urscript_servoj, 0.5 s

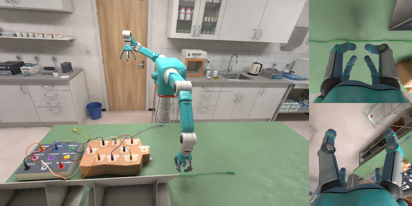R joints 104 45 -53 91 113 -115 -13, 398 -125 1343, -1 0 -100, 0 100 0, 126, tips 0 -73 123, 72 0 123, 0 72 123, -72 0 123. L joints 13 102 -102 56 1 46 -44, 40 818 924, 1 -1 -100, 70 71 0, 32, tips 0 22 123, 23 0 123, 0 -23 123, -23 0 123. Torso joints 563. Base. Camera 277 1350 1625, -10 -88 -47, -100 9 5
servoj([1.8159, 0.7828, -0.9259, 1.5856, 1.9697, -2.0140, -0.2265]) # right
rq_move(0) # right
set_thumb([0.000, -0.073, 0.123]) # right
set_index([0.072, 0.000, 0.123]) # right
set_middle([0.000, 0.072, 0.123]) # right
set_ring([-0.072, 0.000, 0.123]) # right
servoj([0.2253, 1.7777, -1.7883, 0.9812, 0.0208, 0.8084, -0.7721]) # left
rq_move(191) # left
set_thumb([0.000, 0.022, 0.123]) # left
set_index([0.023, 0.000, 0.123]) # left
set_middle([0.000, -0.023, 0.123]) # left
set_ring([-0.023, 0.000, 0.123]) # left
set_torso([0.563])
set_base([0.000, 0.000, 0.0000])

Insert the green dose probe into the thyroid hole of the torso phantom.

servoj([1.8135, 0.7824, -0.9272, 1.5882, 1.9680, -2.0117, -0.2257]) # right
servoj([0.2738, 1.7278, -1.8707, 0.9438, 0.0571, 0.7950, -0.7835]) # left
set_thumb([0.000, 0.023, 0.123]) # left
set_torso([0.565])
